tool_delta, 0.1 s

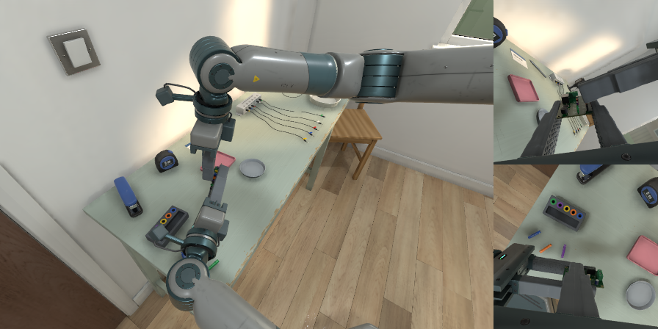R -80 399 382, -13 99 2, 11 0 99, 0. L -55 431 404, 13 0 99, 34 -94 -4, 44. Camera 1390, 2 69 72, 100 -3 0

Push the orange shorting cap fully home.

R504500486500499500501 L503500499500500500490
